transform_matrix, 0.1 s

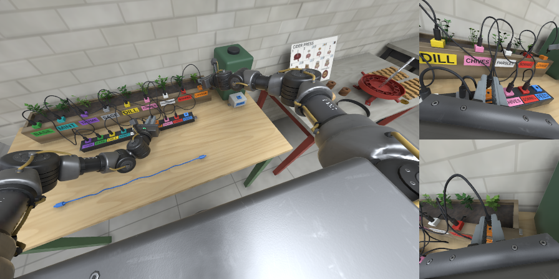R 831 -201 160, 83 35 -43, 39 -92 0, 12. L 699 114 78, 94 -29 -17, -30 -95 0, 12. Base. Camera 118 -22 636, 53 -17 -83, -31 -95 0
right matrix: 0.397 0.392 0.830 0.831 0.167 -0.920 0.355 -0.201 0.902 -0.002 -0.431 0.160; gripper: 0.012
left matrix: 0.162 -0.297 0.941 0.699 -0.052 -0.955 -0.292 0.114 0.985 -0.001 -0.170 0.078; gripper: 0.012
base: 0.000 0.000 0.000

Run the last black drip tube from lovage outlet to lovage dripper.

right gripper: 0.000
left matrix: 0.162 -0.297 0.941 0.699 -0.051 -0.955 -0.292 0.114 0.985 -0.001 -0.170 0.078; gripper: 0.000
